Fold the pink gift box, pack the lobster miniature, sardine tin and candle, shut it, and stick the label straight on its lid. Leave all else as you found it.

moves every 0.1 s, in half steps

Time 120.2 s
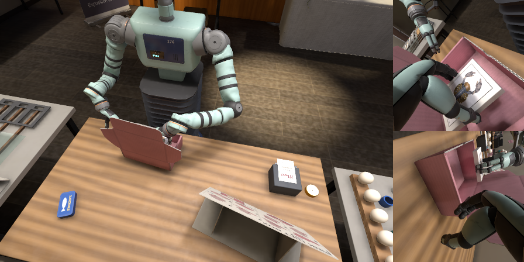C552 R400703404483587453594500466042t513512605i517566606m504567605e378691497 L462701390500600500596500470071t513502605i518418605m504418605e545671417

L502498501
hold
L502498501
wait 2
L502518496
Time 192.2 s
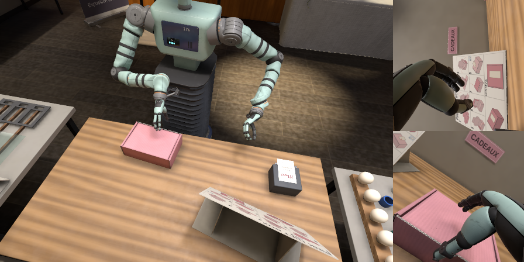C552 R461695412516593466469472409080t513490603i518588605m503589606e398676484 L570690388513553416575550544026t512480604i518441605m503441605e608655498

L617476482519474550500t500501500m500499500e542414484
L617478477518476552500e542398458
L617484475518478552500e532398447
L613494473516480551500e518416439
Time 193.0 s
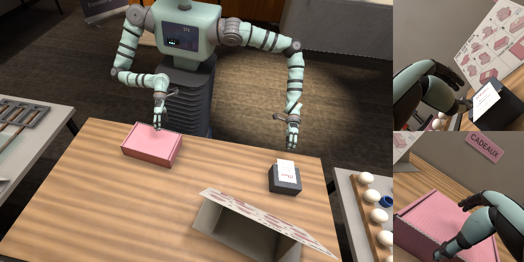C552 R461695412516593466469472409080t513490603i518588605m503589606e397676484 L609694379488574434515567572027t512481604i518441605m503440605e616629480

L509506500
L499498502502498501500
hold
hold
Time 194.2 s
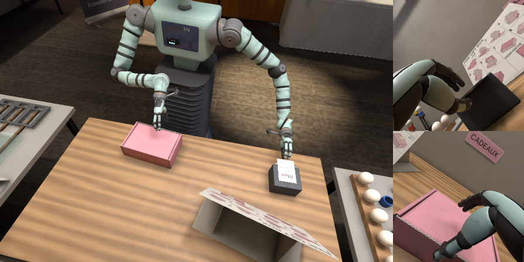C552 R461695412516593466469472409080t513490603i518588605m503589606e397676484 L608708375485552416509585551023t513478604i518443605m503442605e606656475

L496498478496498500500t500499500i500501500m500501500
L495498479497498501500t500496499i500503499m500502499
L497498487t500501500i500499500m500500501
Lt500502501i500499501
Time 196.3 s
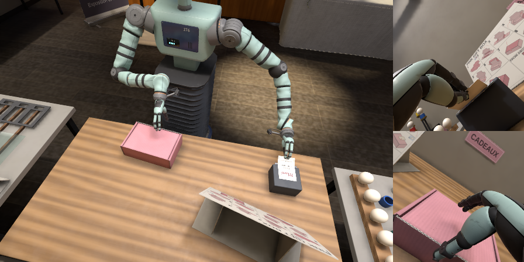C552 R461695412516593466469472409080t513490603i518588605m503589606e397676484 L608704374486551415508586550000t513466604i518458605m504457605e607654476

L501466516t502488495
L503458513
L501450512
L500442513
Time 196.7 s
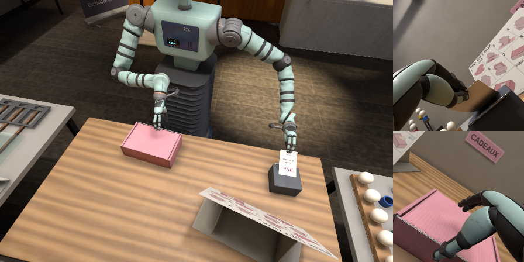C552 R461695412516593466469472409080t513490603i518588605m503589606e397676484 L609695377486551415508586550000t513466604i517458605m503457605e611647480

L501440516e520450517
L500440518e519448512
L500438518
L502436517
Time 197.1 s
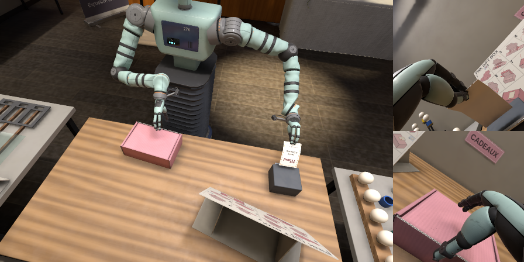C552 R461695412516593466469472409080t513490603i518588605m503589606e397675484 L609683380486551415508586550000t513466604i517458605m503457605e616635485

L501440516
L499462511
hold
L499494502
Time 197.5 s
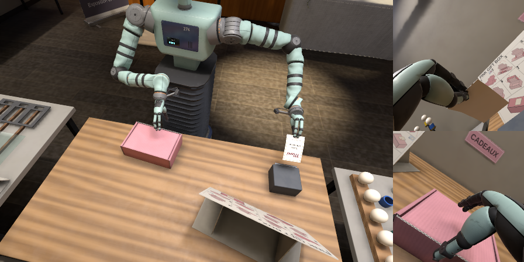C552 R461695412516593466469472409080t513490603i518588605m503589606e397675484 L610675382485551415508586550000t513466604i517458605m503457605e617628487

L499496502498500499500
hold
R495496502t500502501i500498501m500497500 L489494503
R476490494504500500500 L447484507
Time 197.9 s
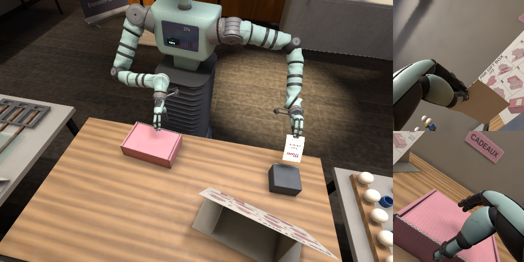C552 R461695412516593466469472409080t513491604i518588605m503588606e397675484 L609675382486550415508587549000t513466604i517458605m503457605e617628487

R453482487508502502500t500505501i500496501m500499500 L403476509503500499500
R445480485508502502500t500503501i500499500 L381476513503502499500e497520523
R447482484507500499500t500508502i499498501m500499500 L375482515501506498500e495528513
R452484484507500499500t500502500i500503499 L376488513501506498500e492538503
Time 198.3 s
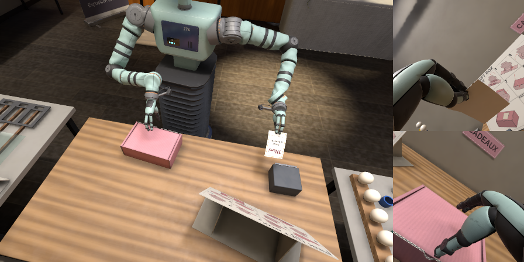C552 R451691408515595472469478408076t513495605i518582606m503587606e391671484 L586671384485552416510586551000t513466604i517458605m503457605e617633492

R457486487506500501500t500503500i500500499m500496500 L377492511503508499500
R461488489504500500500i500499499m500496500 L378494514503508499500
R461490489504500500500t499502499i500497499m500494499 L377492516501508498500
R464490491i500496500m500496500e476478499 L375490515500508500500
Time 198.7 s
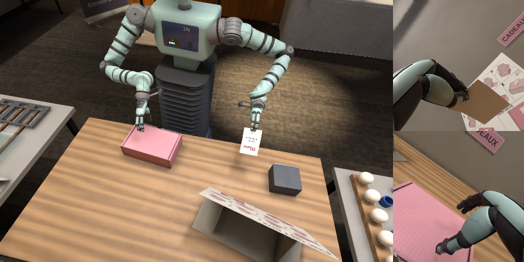C552 R442689405515596476469482407070t513499605i518581605m503582605e385667484 L559670387482553417513585551000t513466604i517458605m503457605e614642489

R466490492503500499500t500503500i500495500m500495500 L375490515500508500500
R468492492504500500500t500504500i500494500m500495500 L375488515
R471492492t500505500m500495500 L375486515500506500500
R474492493503500499500i500495500m500495500 L377486516500506500500
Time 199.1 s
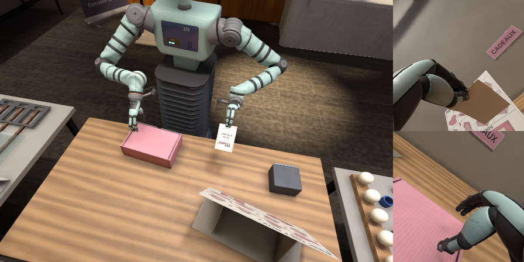C552 R435688403515596479469484406060t513503605i518575605m503576605e381663484 L532668390479553418515585550000t513466604i517458605m503457605e607656479

R476492494503500499500t500504500i500495500m500495500 L379486516499506502500
R479494493503500499500t500504500i500495500m500495500 L376486517499506502500
R479494493t500504500i500495500m500495500 L375488519499506502500e405582458
R480494494503500499500t500504500i500495500m500495500 L375492521e391578466
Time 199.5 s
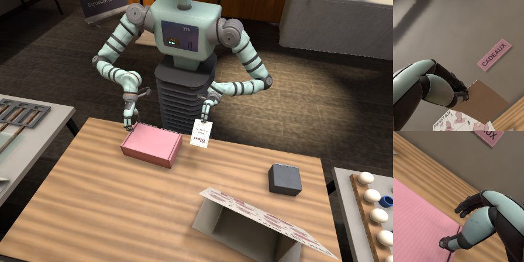C552 R430687402516597481469486406049t513507605i518569605m503570605e378661485 L506666394476552418515586549000t513466604i517458605m503457605e589674469

R482494495t500504500i500495500m500495500 L376494522499504502500e387566471
R484494496t500504500i500495500m500495500 L378502523499504502500e384554481
R484496496503498499500t500504500i500495500m500495500 L378510523e382546489
R487494495t500504500i500495500m500495500 L380516524499502502500e385536497
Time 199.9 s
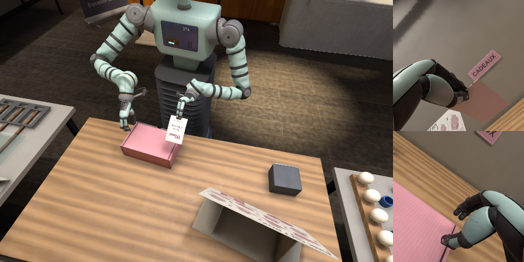C552 R426687400517597483469488406039t513512605i518563605m503564605e376659485 L479667398474551418515586548000t513466604i517458605m503457605e563687466

R488494496t500504500i500495500m500495500 L382526524e391524502
R490496497501500498500t500504500i500496500m500495500 L384538524e403512495
R491498495503500499500t500505500i500496500m500495500 L391544523498502499500e415500481
R491500491506500501500t500505500i500497500 L410546521e430496484
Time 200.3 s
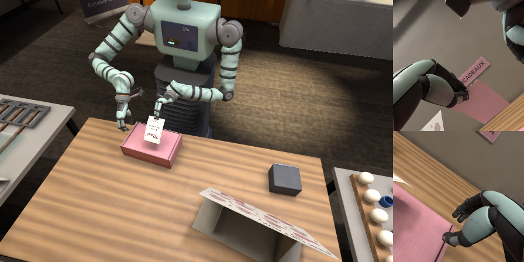C552 R424687399517597484470490405028t513517605i517558605m503558605e375657485 L454675403474550417515587547000t513466604i517458605m503457605e541690465

R493500487507498499500t500505500 L431544516500500500500e441496497
R497498492505498498500 L461526511
Rt501508498i500495499m500497499
Rt500502500i501500500m500499500 Lt502487495m500503499
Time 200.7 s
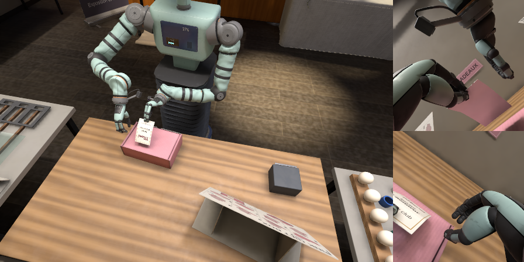C552 R422687397518598488470494405020t513522604i517555605m503555605e375656483 L445681406474550417515587547000t513466604i517458605m503457605e533689465

Rt500505499i500497500m500498500 L504498502
Rt499499501i500502501m500501501
Rm500501500
Ri500502500 L503498499
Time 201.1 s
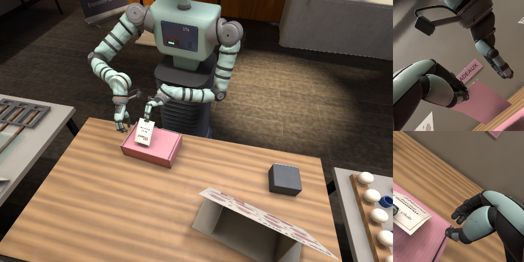C552 R422687397518598488470494405018t513524605i518555606m503555605e375656483 L445681406474550417515587548000t513466604i517458605m503457605e533689465

R504498502t500499500 L504498500
hold
hold
R502496501
hold
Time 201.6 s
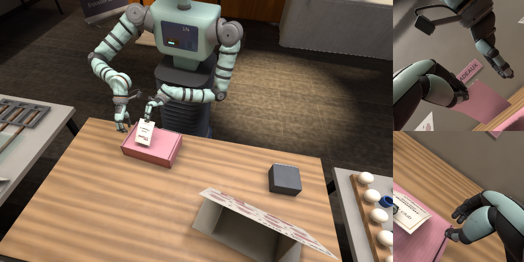C552 R423687397518598488470494405020t513523605i518556605m503555605e375656483 L445681405474550417515587548000t513466604i517458605m503457605e534689465

L503506499500498500500
L501522498500496500500
L501528498500496500500
L503524499
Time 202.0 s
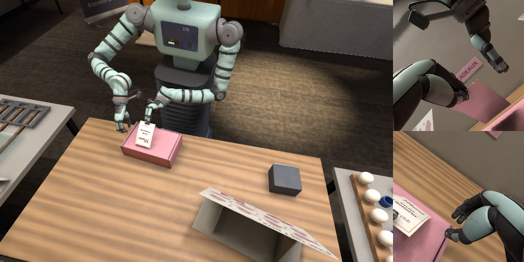C552 R423687397518598488470494405020t513523605i518556605m503555605e375656483 L445685405476550417514587548000t513466604i517458605m503457605e533690466

L504520505
L506518510497500501500
R514502498 L506516514495500502500
R536512491 L505516516495500502500
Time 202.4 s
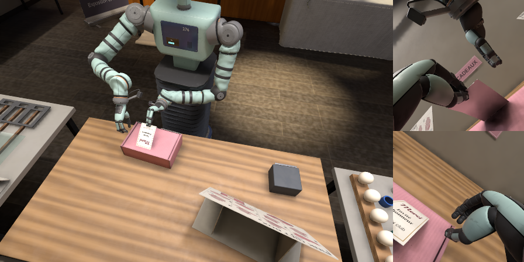C552 R424688397518598488470494405020t513523605i518556605m503555605e376656482 L446690406476548416514588546000t513466604i517458605m503457605e534690467

R551518488 L506518514495500502500
R554518487 L507520513495500502500
R552520486 L505520512495500502500
R551522488 L505520512495500502500
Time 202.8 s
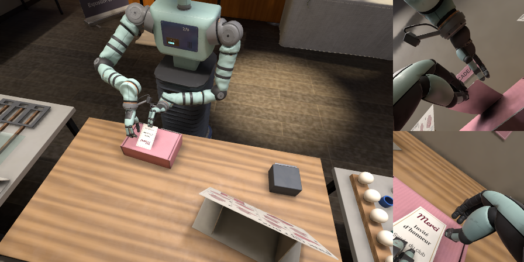C552 R434693394518598488470494405020t513523605i518556605m503555605e384660477 L447695409475544414513590543000t513466604i517458605m503457605e534690468

R540524492 L503520511495500502500
R527528496e521508490 L503520511495500502500
R517530498 L503516508
R514530498 L503506504498500499500
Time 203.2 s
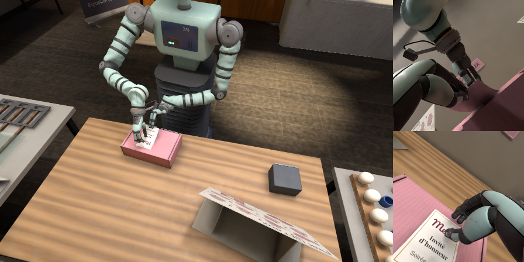C552 R441699392518598488470494405020t513523605i518556605m503555605e390663475 L447699411475541412512591539000t513466604i517458605m503457605e534691469

R509526500 L500498500
R504520500 L500498496
R502512501 L499498493
R501508503 L499496493
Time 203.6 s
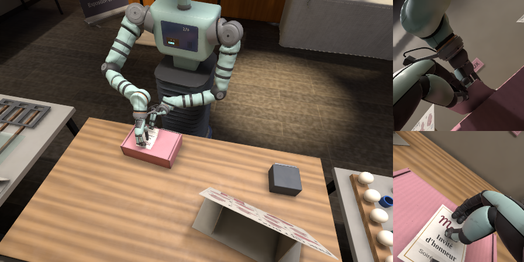C552 R442704391518598488470494405019t513523604i518556605m503555605e391664475 L447700410475541412512591539000t513466604i517458605m503457605e534690468

L498496495
hold
hold
hold
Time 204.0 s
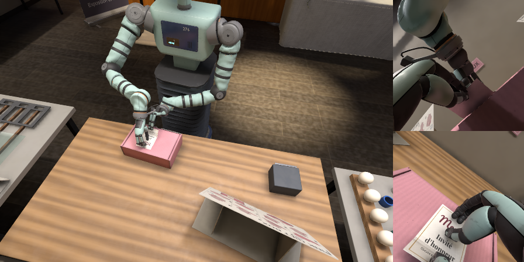C552 R442704392518598488470494405019t513524604i518556605m503555605e391665475 L447700409475541412512591539000t512466604i517458605m503457606e533690468

Lt501494498i500504498m500502499
Rt500498501 Lt501500500i500501500m500501500
Lt500501500i500499500m500499500
Rm500501501 Lt500502500i500499500m500498500
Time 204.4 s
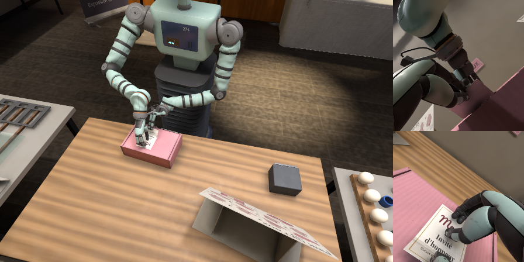C552 R442704392518598488470494405019t513524605i518556605m503555605e392665475 L447700409475541412512591539000t512467604i518456606m503456606e533690468

Lt500502500i500498500m500497500
Lt500502500i500494501m500497500
Lt500509500i500487500m500490500
Lt501513499i500482499m500489499
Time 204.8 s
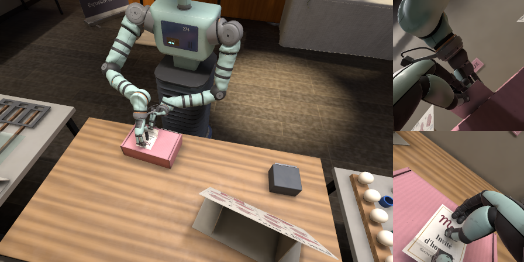C552 R442704391518598488470494405019t513524605i518556605m503555605e392665475 L447700409475541412512591539005t512470604i517454607m503452606e533690468

Rt499497500 Lt501514500i500487500
Lt501512500i500495499
Lt501509500
Rm500502501
